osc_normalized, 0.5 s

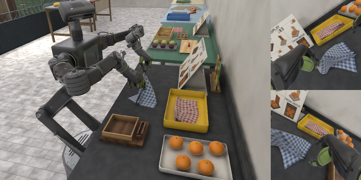R 413 -59 135, -1 21 -98, 100 9 1, 41, tips 14 8 124, 15 86 126, 6 44 74, -10 40 65, -22 40 59. L 395 144 147, 0 -17 -99, -100 -5 1, 0, tips 16 -37 123, 17 -50 123, 7 -45 63, -10 -43 56, -22 -42 51. Base. Camera 753 -1001 711, -30 81 -51, 94 34 -2

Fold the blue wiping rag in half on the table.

[-0.036, 0.178, -0.213, 0.005, -0.001, 0.005, 0.15, 0.000, 0.000, 0.000, 0.000, -0.006, -0.006, 0.000, 0.000, 0.000, 0.000, 0.000, 0.007, 0.005, -0.006, 0.005, -0.059, 0.168, -0.197, 0.004, -0.014, 0.060, 1.00, 0.000, 0.000, 0.000, 0.000, 0.000, 0.000, 0.000, 0.000, 0.000, 0.000, 0.000, 0.000, 0.000, 0.000, 0.000, 0.000, 0.000, 0.000]
